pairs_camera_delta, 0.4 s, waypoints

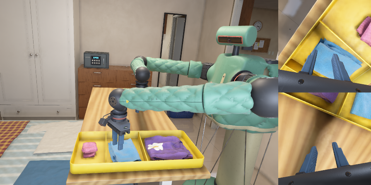R 6 101 1108, -6 97 23, -72 12 -68, 36. L -93 226 823, -7 96 28, -60 -26 76, 36. Base. Camera 546, 7 -96 -28

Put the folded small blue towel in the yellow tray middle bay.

R: position x=+0 y=+0 z=+0 rotation rx=+0.1 ry=+0.1 rz=+0.0 | L: position x=-8 y=+38 z=+13 rotation rx=-1.0 ry=+15.8 rz=+4.7 grip=-15 | base forward=+0 left=+0 turn_left=+0.0
